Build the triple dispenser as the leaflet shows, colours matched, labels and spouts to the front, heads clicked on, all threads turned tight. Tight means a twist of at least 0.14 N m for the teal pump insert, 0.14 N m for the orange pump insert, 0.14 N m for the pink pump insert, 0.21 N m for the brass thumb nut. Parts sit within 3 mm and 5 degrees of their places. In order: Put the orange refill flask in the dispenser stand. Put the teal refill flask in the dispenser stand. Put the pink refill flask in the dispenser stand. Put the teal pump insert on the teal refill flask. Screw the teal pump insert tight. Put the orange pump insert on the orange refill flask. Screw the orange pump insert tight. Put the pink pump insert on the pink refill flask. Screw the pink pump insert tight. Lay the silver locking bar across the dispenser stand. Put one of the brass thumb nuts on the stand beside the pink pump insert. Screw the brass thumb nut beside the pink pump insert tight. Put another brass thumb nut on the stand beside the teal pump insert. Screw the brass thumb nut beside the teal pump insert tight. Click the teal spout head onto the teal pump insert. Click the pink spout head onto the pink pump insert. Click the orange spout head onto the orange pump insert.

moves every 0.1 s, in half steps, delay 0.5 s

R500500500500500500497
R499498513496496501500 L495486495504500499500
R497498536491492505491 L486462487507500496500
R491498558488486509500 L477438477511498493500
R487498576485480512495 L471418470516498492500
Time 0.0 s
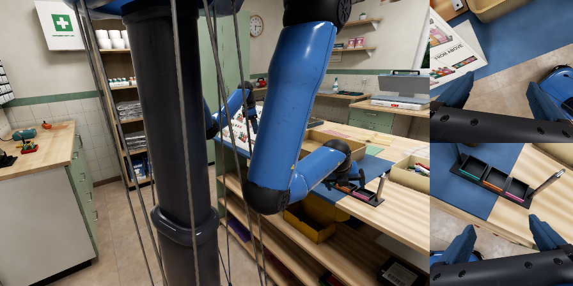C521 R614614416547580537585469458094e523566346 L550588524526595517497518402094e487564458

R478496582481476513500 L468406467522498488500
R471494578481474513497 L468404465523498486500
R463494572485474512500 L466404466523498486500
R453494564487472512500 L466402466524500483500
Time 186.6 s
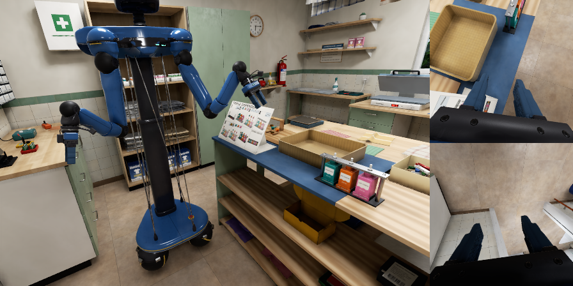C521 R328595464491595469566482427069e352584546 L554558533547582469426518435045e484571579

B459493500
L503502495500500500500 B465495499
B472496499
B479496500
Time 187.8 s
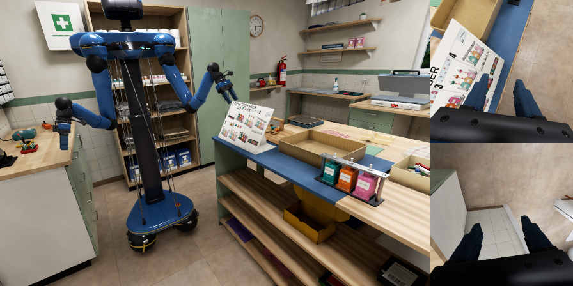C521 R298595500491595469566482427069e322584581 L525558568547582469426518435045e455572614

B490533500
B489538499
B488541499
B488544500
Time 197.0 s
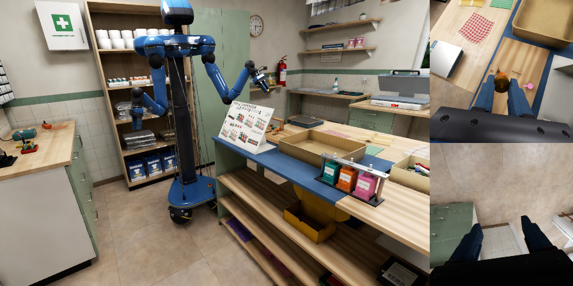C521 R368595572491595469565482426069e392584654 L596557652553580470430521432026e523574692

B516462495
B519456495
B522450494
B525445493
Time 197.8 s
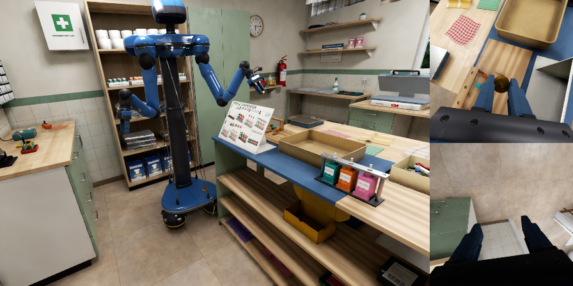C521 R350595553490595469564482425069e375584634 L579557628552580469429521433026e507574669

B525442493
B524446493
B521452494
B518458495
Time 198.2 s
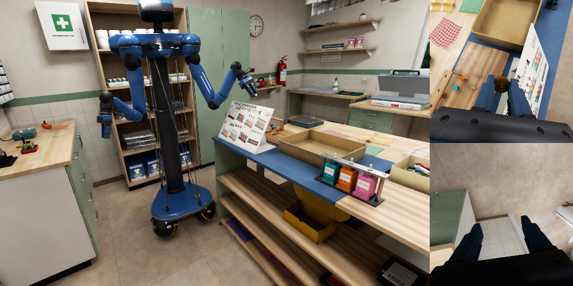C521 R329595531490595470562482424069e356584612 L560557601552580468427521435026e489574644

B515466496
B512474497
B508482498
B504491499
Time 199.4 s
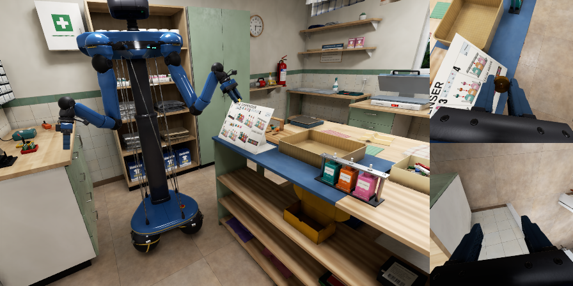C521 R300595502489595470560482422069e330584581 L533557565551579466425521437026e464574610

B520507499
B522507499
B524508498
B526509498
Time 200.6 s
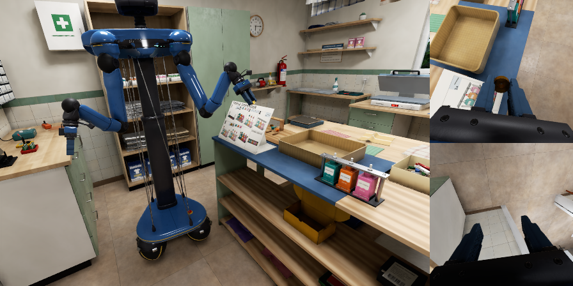C521 R319595481488595470558482421069e350584561 L553557540550580466424521438026e484574587

B539513497
B539513497
B540513496
B541514496
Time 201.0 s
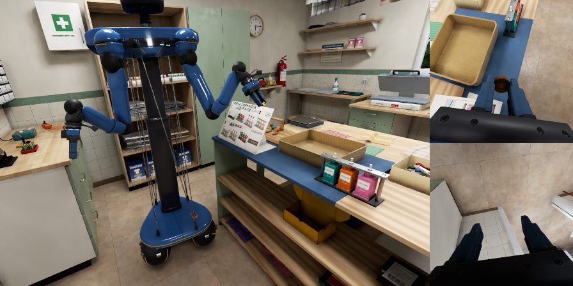C521 R330595470488595470558482420069e361584549 L564557526550580465424521439026e495574574

B541514497
B541514497
B541514497
B541514497
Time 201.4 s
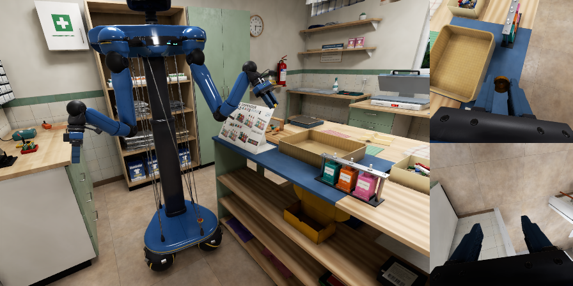C521 R341595457488595470557482420069e373584536 L576557511549580465423521440026e507574559

B541513497
B541513496
B539513497
B538513497
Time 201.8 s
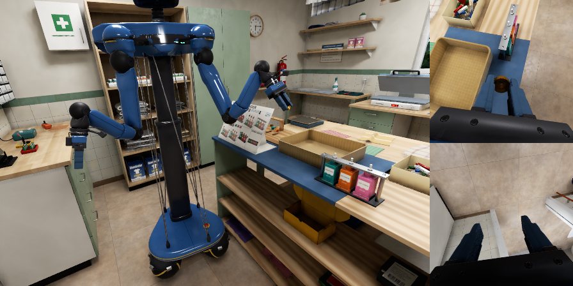C521 R353595443487595470556482419069e386584522 L588557495549580464423521440026e520574544

B538513497
B537513497
B536512497
L500498500 B535512497
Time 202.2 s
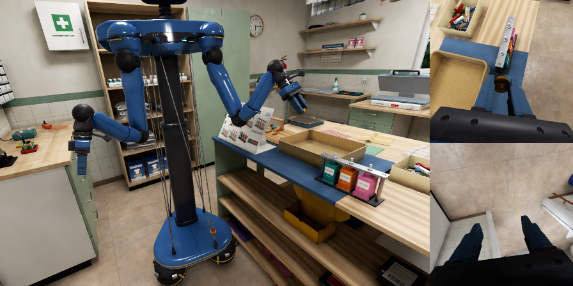C521 R364595430487595471555482419069e398584508 L600557479549580464422521441026e533574529

B533511497
B531510498
B530510498
B528510498
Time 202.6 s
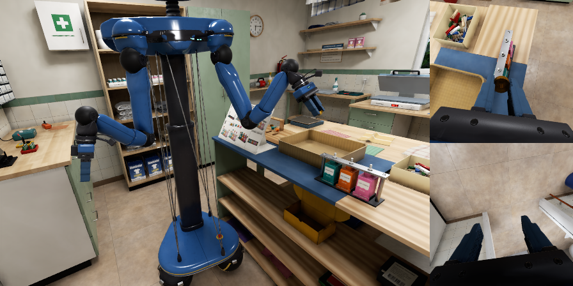C521 R374595417487595471555482418069e409584495 L611557465548580463421521442026e544574515

B526509498
B524508498
B522507498
B520507498
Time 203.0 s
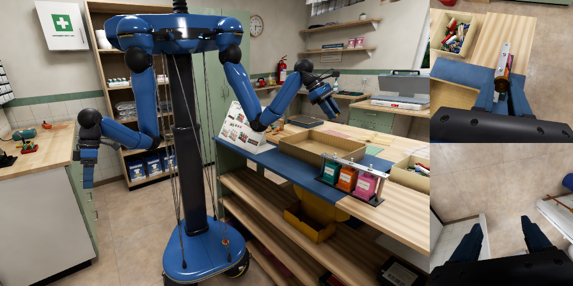C521 R383595406487595471554482418069e418584484 L620557452548580463421521443026e554574503

B518506499
B515505499
B512504499
B510504499
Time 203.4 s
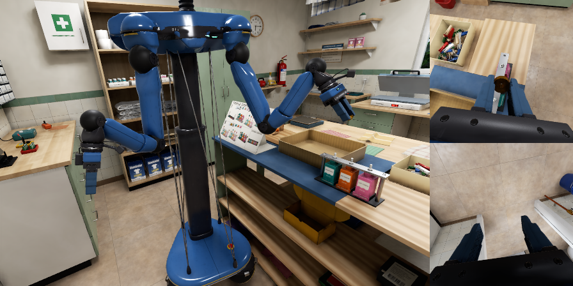C521 R390595398486595471553482417069e425584476 L627557442548580463421521443026e561574493

B508503499
B506502499
hold
hold
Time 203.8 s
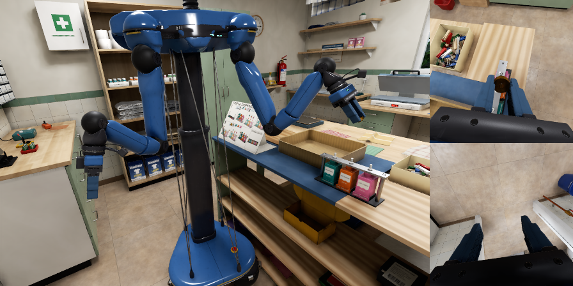C521 R394595393486595471553482417069e430584470 L631557436548580463420521443026e565574487

hold
L507516496503500505500
L519538487510500514500
L530556480516500521500
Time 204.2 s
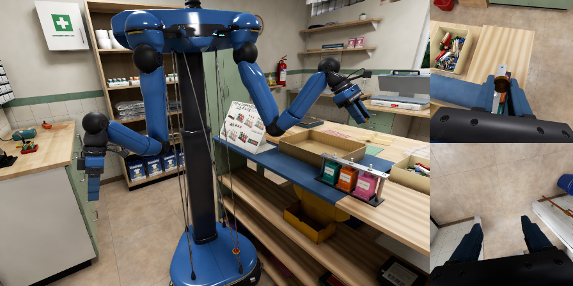C521 R396595391486595471553482417069e432584468 L633557434548580463420521443026e567574485

L535568476519500524500
L536570474519500524500
L533566477519500524500
L532564479521500525500
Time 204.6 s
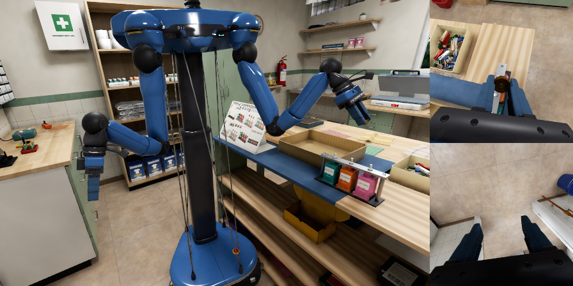C521 R395595391486595471553482417069e432584468 L634561433543583465419519444026e568573484

L532564479521498525500
L531562477519498524500
L529558478519500524500
L526546481516500521500
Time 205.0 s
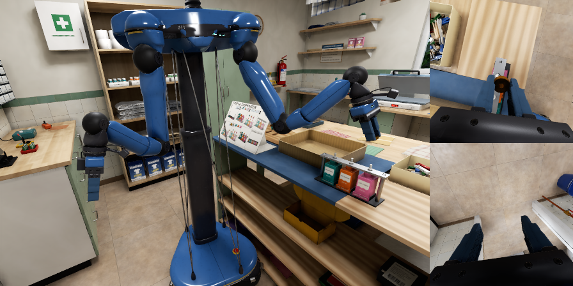C521 R396595391486595471553482417069e432584468 L642576427526594479416511447026e575568479

L517534487510500514500
L509516495504500507500
hold
hold
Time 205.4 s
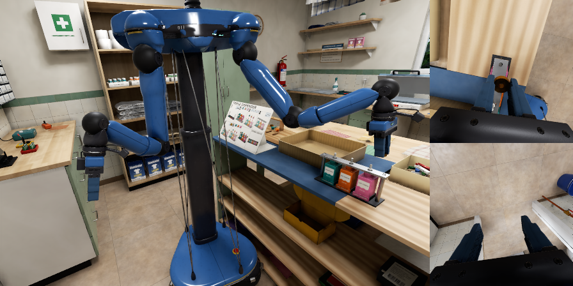C521 R395595391486595471553482417069e432584468 L649591422507600495415503447026e585558472

hold
L500508500
L499518498
L500522500
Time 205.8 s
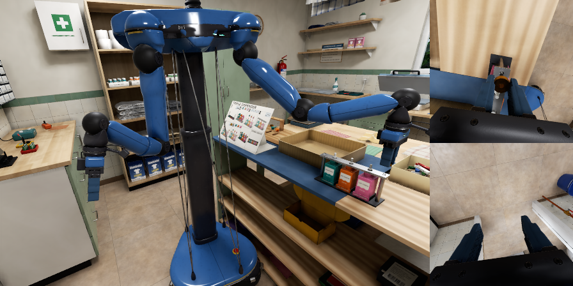C521 R395595391486595471553482417069e432584468 L652595420500600500415499447026e589552469

L500520500
L500520500
L500518500
L500514500
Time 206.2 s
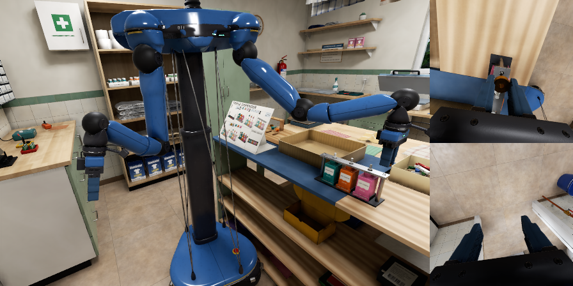C521 R395595391486595471553482417069e432584468 L651597420500600499415500447026e589553469

L500512500
L500510500
L500508500500508500500
L500504500499546498500
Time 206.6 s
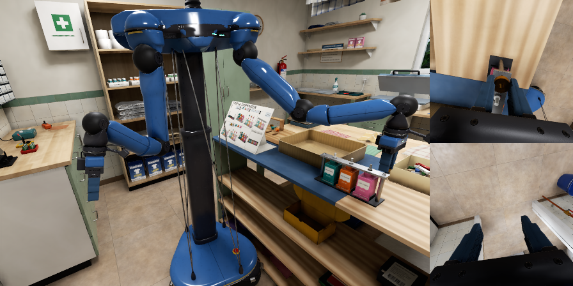C521 R395595391486595471553482417069e432584468 L652602420500600499415500447026e589553469

L500504500500578500500
L500498500502558499500
L500492500500522500500
L500490500
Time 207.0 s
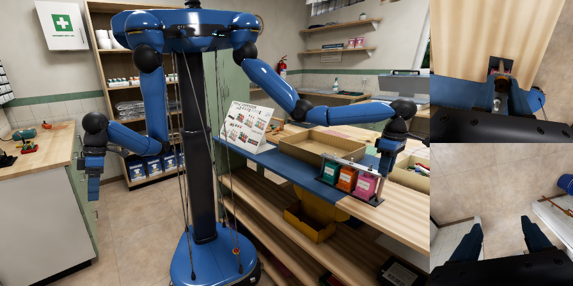C521 R395595391486595471553482417069e432584468 L652604420500600500414500449026e589553469

hold
hold
L500496500
L500500500500508500500
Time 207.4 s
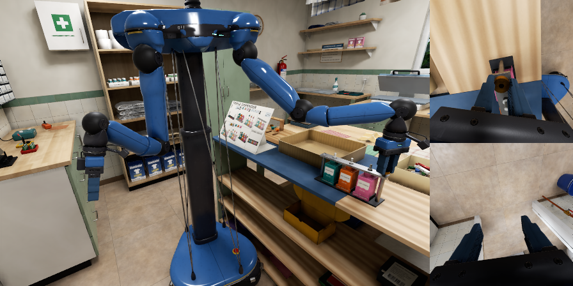C521 R396595391486595471553482417069e432584468 L652604420500600500401500485026e588553469

L500502500500546500500
L499502498500586500500
L499502498500602500500
L498502501500606500500
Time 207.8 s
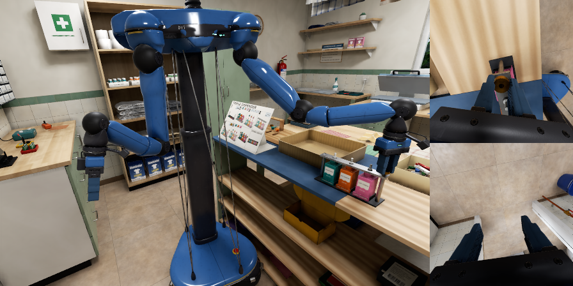C521 R395595391486595471553482417069e432584468 L652604420500600500401500485026e588553469

L498502501499606498500
L498502501500606500500
L498502501500606500500
L498502501500606500500
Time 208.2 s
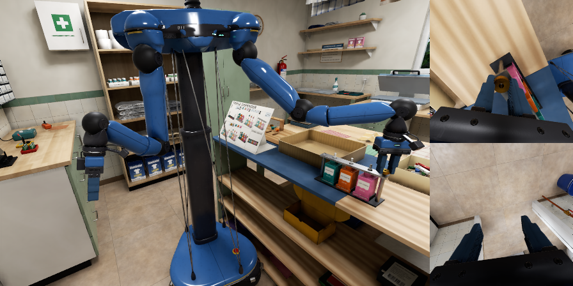C521 R395595391486595471553482417069e432584468 L652604420500600500408500538026e589553469

L498502501500608500500
L498502501500608500500
L498502501500606500500
L498502501500606500500
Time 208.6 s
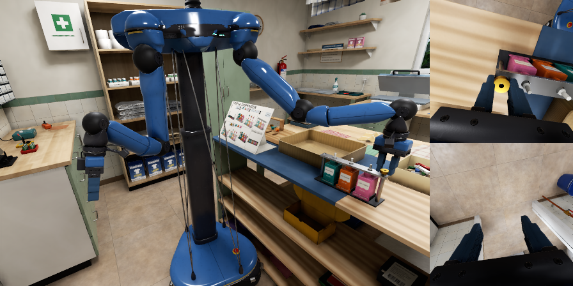C521 R395595391486595471553482417069e432584468 L652604420500600500465500593026e589553469

L498502501500606500500
L498502501500608500500
L498502501500608500500
L498502501500606500500
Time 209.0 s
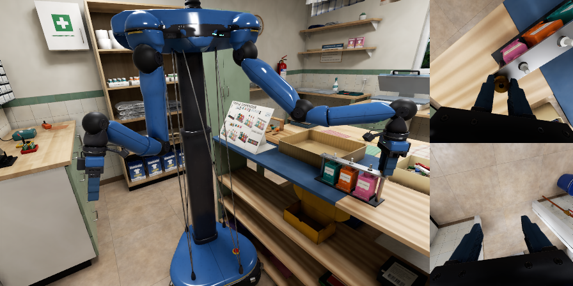C521 R395595391486595471553482417069e432584468 L652604420500600500544500590026e589553469

L499502502500606500500
L499502502500606500500
L499502502499606498500
L499502502499606498500
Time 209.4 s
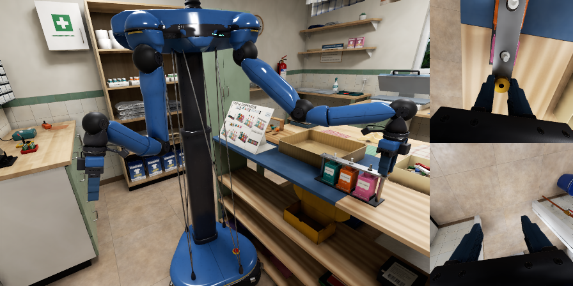C521 R395595391486595471553482417069e432584468 L652604420500600500596500529026e589553469

L499502502500608500500
L501502502500608500500
L501502502500606500500
L500502500500606500500
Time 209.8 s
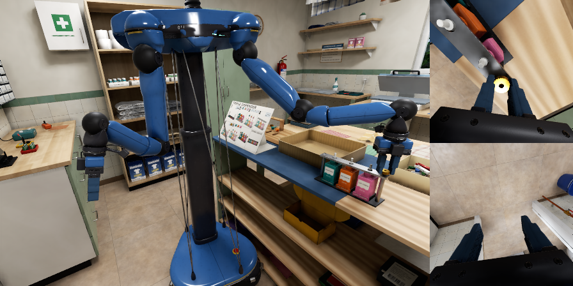C521 R395595391486595471553482417069e432584468 L652604420500600500587500451026e588553469

L500502500500606500500
L500502500500598500510
L500502500500562500500
hold
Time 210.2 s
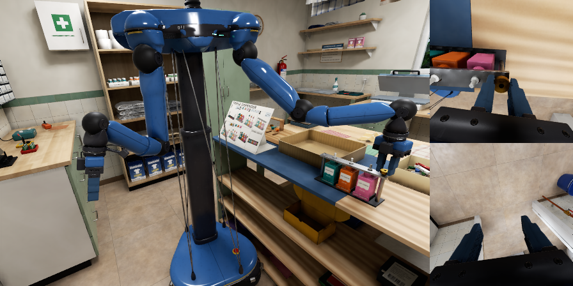C521 R395595391486595471553482417069e432584468 L652604420500600500523500403026e589553469

hold
L501498502500492500500
L501498502500454500500
L500498500500414500500
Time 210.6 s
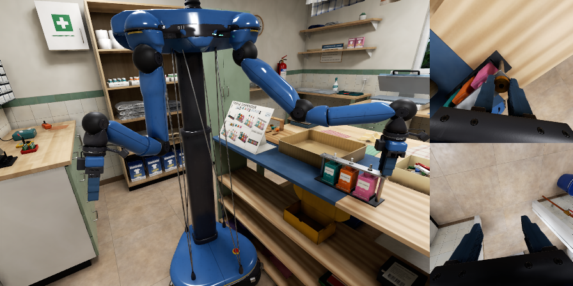C521 R395595391486595471553482417069e432584468 L652604420500600500458500409033e589553469

L500498500500396500500
L500496500500394500500
L500498500500392500500
L500500500500392500500
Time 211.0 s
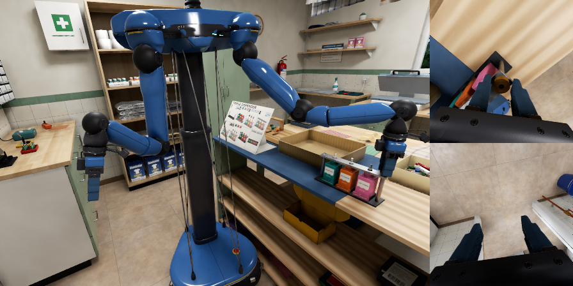C521 R395595391486595471553482417069e432584468 L652604421500600500471500404036e589553469

L500500500500392500500
L500498500500394500500
L498498501500394500500
L498500501500392500500
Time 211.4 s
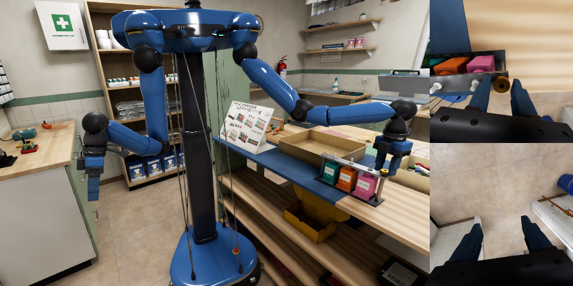C521 R395595391486595471553482417069e432584468 L652604420500600500549500413036e589553469

L500500500500392500500
L500498500500394500500
L500498500500392500500
L500500500500392500500
